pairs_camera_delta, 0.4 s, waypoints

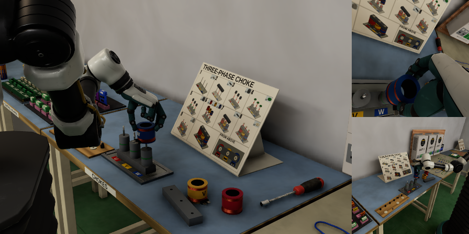R -89 27 1371, 1 94 35, 99 -5 10, 47, tips 15 16 124, 24 78 126, 7 77 126, -10 43 56, -22 42 51. Base. Camera 663, -1 -94 -35

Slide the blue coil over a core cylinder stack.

position x=+0 y=+28 z=+11 rotation rx=+0.0 ry=+0.0 rz=+0.1 grip=-15 thumb thumb_x=+1 thumb_y=+24 thumb_z=-4 index index_x=-1 index_y=-13 index_z=-2 middle middle_x=+0 middle_y=-11 middle_z=-3 ring ring_x=+0 ring_y=+0 ring_z=+0 little little_x=+1 little_y=+0 little_z=+0 | base forward=+0 left=+0 turn_left=+0.0
